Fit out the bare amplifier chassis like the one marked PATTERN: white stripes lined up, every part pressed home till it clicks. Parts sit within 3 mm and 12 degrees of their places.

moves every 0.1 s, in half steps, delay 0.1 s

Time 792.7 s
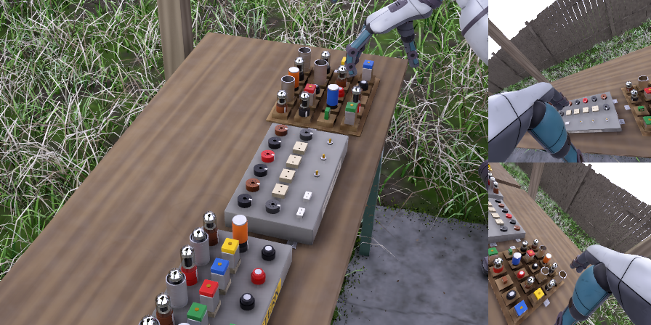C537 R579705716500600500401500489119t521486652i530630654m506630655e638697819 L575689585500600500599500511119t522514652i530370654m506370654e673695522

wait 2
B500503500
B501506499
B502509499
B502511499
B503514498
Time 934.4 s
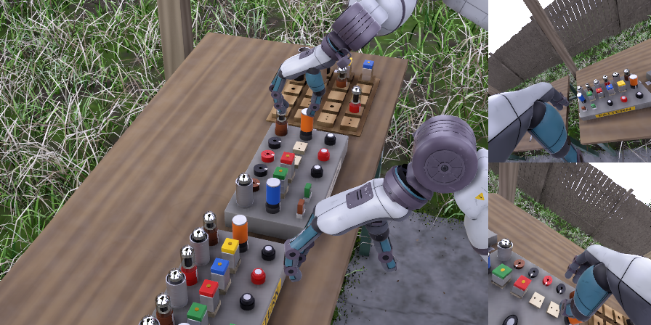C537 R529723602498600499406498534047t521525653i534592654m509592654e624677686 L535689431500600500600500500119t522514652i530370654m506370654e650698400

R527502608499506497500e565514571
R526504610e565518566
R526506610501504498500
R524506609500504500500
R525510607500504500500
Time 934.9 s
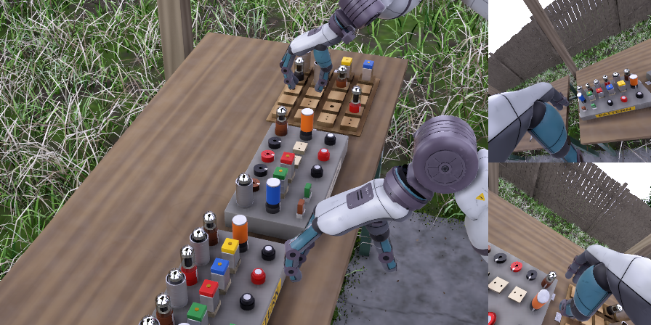C537 R537724631498600499407499538047t521525653i533592654m509592654e642682704 L535689431500600500600500500119t522514652i530370654m506370654e650698400

R525510607501504498500e569528552
R525512607501506498500e567536548
R525512607e564544544
R527516608501504498500e566542541
R527514608501504498500
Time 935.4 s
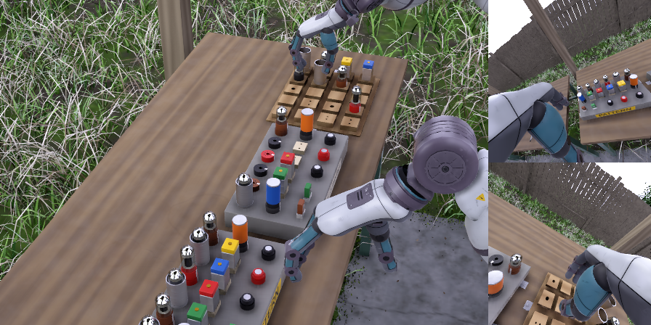C537 R544727659499600499409499541047t521525653i533592654m509592654e660692717 L535689431500600500600500500119t522514652i530370654m506370654e650698400

R525518607501506498500
R525518607
R525520607500504500500
R525520607500504500500
R525524605501504498500
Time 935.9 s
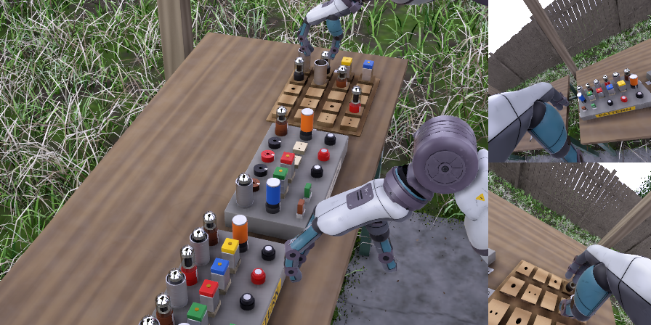C537 R551732687499600499410500544047t521525653i533592654m509592654e678701724 L535689431500600500600500500119t522514652i530370654m506370654e650698400

R523526596501504498500
R520526585500504500500
R518524570500504500500
R514524553
R509520534
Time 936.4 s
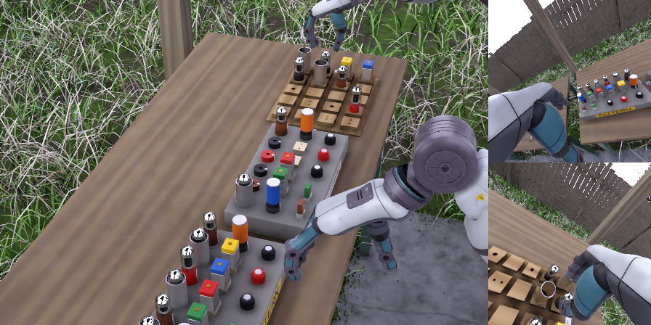C537 R557739708500600499412501547047t521525653i533592654m509592654e689706727 L535689431500600500600500500119t522514652i530370654m506370654e650698400

R505518519
R501512510
hold
R500500500
hold
R501502498t500501500i500499500m500498500
R503522499500502500500t500505500i500496500m500495500
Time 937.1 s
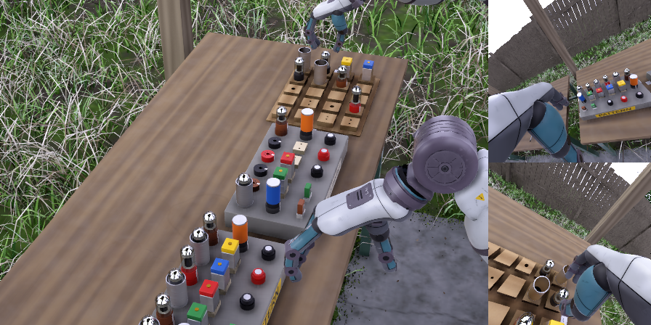C537 R557741711500600499412500547047t521525653i533592654m509592654e691707727 L535689431500600500600500500119t522514652i530370654m506370654e650698400

R506542499502502501500t500508500i500492500m500492500
R504546498t500510500i500490500m500490500
R501538498t500510500i500489500m500489500
R500522500t500508500i500496500m500495500
R500512500t500502500i500496500m500495500
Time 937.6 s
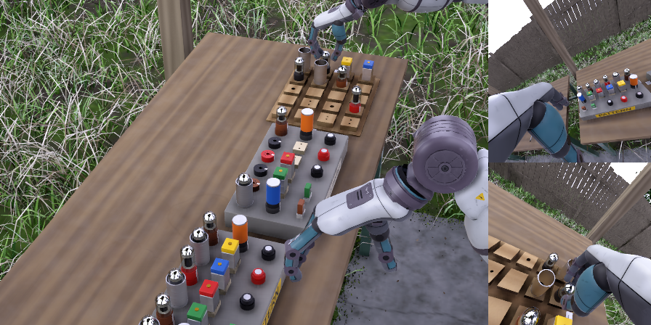C537 R558750710500600500412500548022t522537653i533580655m509579655e692709728 L535689431500600500600500500119t522514652i530370654m506370654e650698400

Rt500504498i500497499m500497498
Rt502519494i499489497m500489496
Rt504534486i498483494m499484492
Rt504537485i497482494m499482492
Rt504537485i497481494m499481492
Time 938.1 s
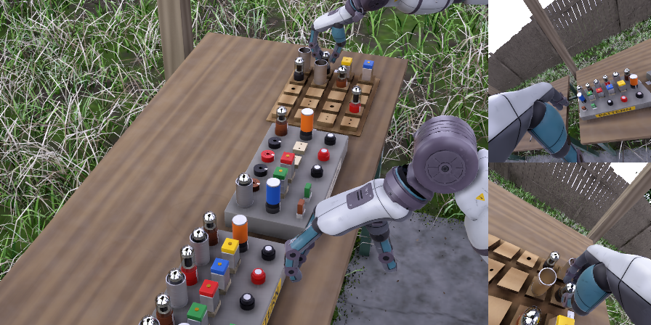C537 R558751710499600500412499548018t522539652i534577654m509577654e692709728 L535689431500600500600500500119t522514652i530370654m506370654e650698400

R500500500i497481493
R500490500
R500476500t504533487i497483494m499483493
R500450500t503530488i497485495m499484493e492486497
R500428496t503528490i497486495m499486494e486482496
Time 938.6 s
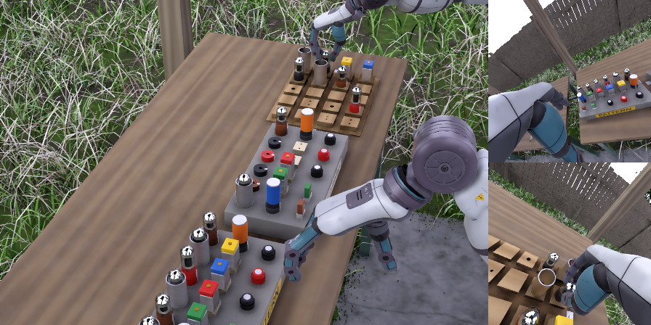C537 R558747710500600500412500548018t522539652i534577654m509577654e692708728 L535689431500600500600500500119t522514652i530370654m506370654e650698400

R494408482500502500500t502526491i497487496e474476493
R488402467500504500500t502525492i498488496m499487495e460472489
R476408443500506500500t502524492m499488495e446460485
R471422426501506498500t502523492e433464482
R466438411501506498500i498489496e420470477
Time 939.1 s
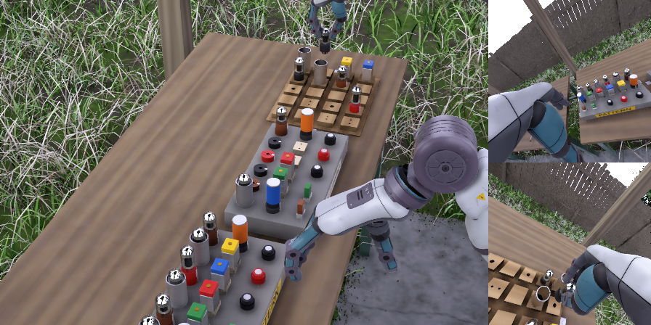C537 R555725702499600500414500551018t522538652i534577654m509577654e681700725 L535689431500600500600500500119t522514652i530370654m506370654e650698400

R463454404501508498500e416472472
R461464400500508500500t502525492i497487496m500487495e417466467
R460472398500508500500t502526490i497486495m500486494e417464463
R459478395500508500500e419464459
R460484393500508500500e418464454
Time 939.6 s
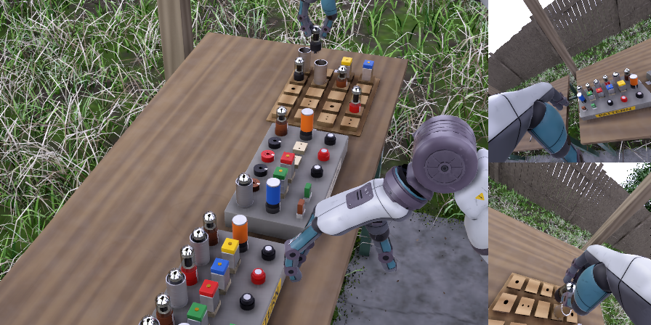C537 R545714676500600500418500557018t522538652i534577654m509577654e660692716 L535689431500600500600500500119t522514652i530370654m506370654e650698400

R460490393500508500500t502528490e420466451
R459494392500510500500t503530489i498485495m499485493
R459498395500510500500
R458500394500508500500
R460506393502508501500e427464431
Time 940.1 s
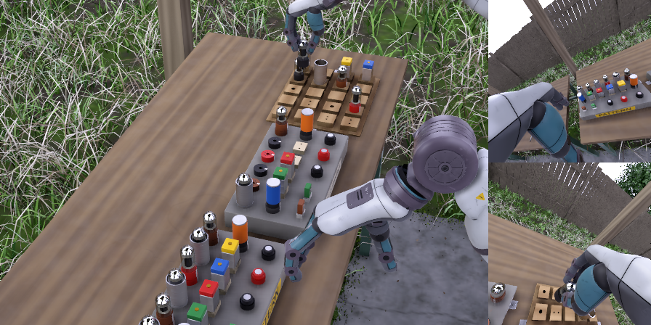C537 R534712648500600500423500563018t522538652i534577654m509577654e638684702 L535689431500600500600500500119t522514652i530370654m506370654e650698400

R460508393501508503500t502529490e429462425
R460508393499508502500e431472425
R460512393500508500500
R459516395500508500500t502527490i497486495m499486494
R459520395500508500500
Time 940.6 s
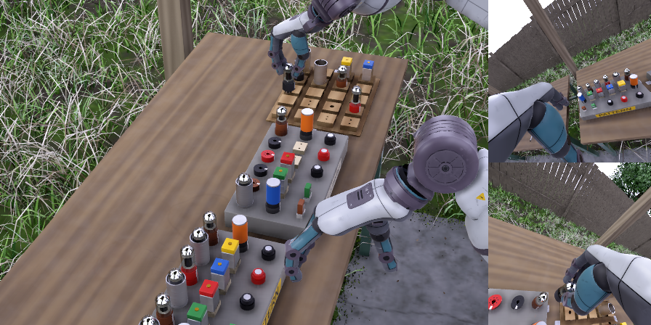C537 R523714620500600500428500569018t522538652i534577654m509577654e619678681 L535689431500600500600500500119t522514652i530370654m506370654e650698400

R461522396499508502500t502526491i497487496m499487495
R461526396499508502500
R462532399499508502500
R463536400502508501500
R467542409502508501500t502525491
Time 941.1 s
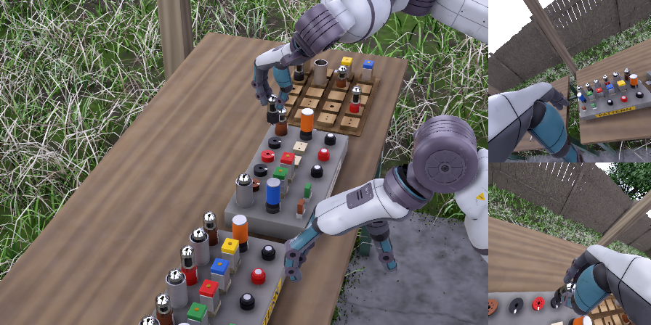C537 R512721593500600500433500575019t522538652i533578654m509577654e604679657 L535689431500600500600500500119t522514652i530370654m506370654e650698400

R470544423499506502500t502524492e466510422
R476542443499504502500e476512443
R485540460
R493534477499502502500
R496526491
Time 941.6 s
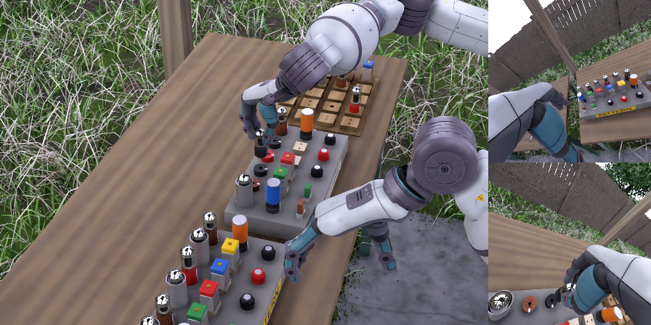C537 R505732577500600500437500577019t522538653i533577654m509577654e597683643 L535689431500600500600500500119t522514652i530370654m506370654e650698400

R499514497
hold
hold
hold
R502500501502498501500
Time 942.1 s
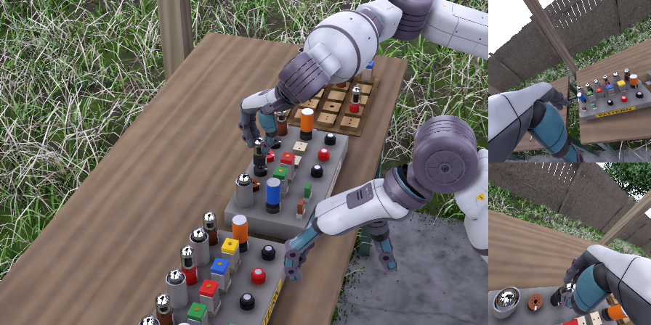C537 R505735576500600500437500578019t522538653i533577654m509577654e597684643 L535689431500600500600500500119t522514652i530370654m506370654e650698400

R503500502504498500500
R503506502
R502512501
R500518500
R500516500
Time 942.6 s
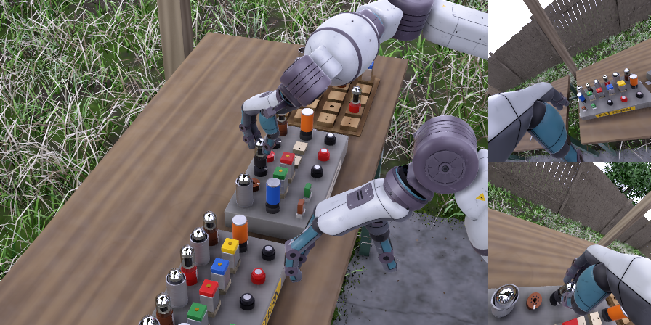C537 R506737577499600502436498577019t522538653i533577654m509577654e597685643 L535689431500600500600500500119t522514652i530370654m506370654e650698400

R500510500
Rt501525491
hold
hold
R498514499t502534486i498482493m499483492
R499524497t502536485i498481493m499482491
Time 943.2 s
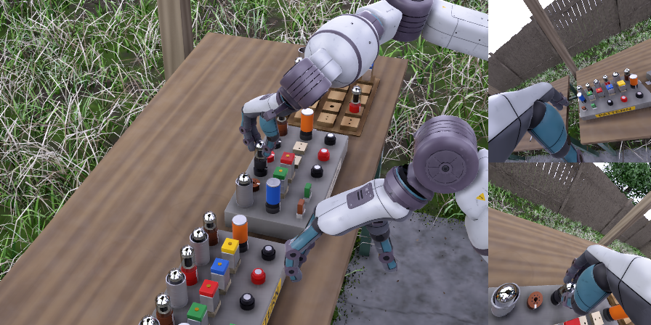C537 R506738577499600502436498577018t522538652i533577654m509577654e597685643 L535689431500600500600500500119t522514652i530370654m506370654e650698400

R501532498i497481493
R500538500t503536485
R498542499t504537484
R498540499
hold
